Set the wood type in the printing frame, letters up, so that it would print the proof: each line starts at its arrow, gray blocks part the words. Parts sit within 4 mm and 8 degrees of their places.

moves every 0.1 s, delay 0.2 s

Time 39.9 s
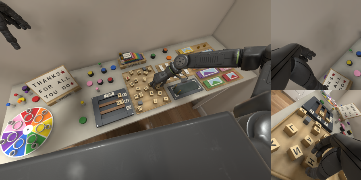C561 R536638331500600500402500479032t512517604i520562605m505562605r492534556l482533550e607553302 L415549324500600500522500402080t513510603i518411604m503410605r489410602l476412586e380515237 E487561

hold
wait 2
R500500499t500504500i499495500m500495500
Rt500510500
Ri500494500m500495500
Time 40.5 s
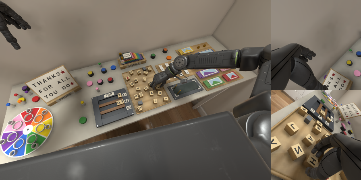C561 R536639331500600500402500479032t512517604i520562605m505562605r492534556l482533550e607554302 L415549324500600500522500402080t513510603i518411604m503410605r489410602l476412586e380515237 E487561

R500500499t500504500i500494500m500495500
Rt500503500i500495500m500495500
R500499499t500501499i500499499m500499499
R501493499t501508498i500499499m500499499r500500499l500500499
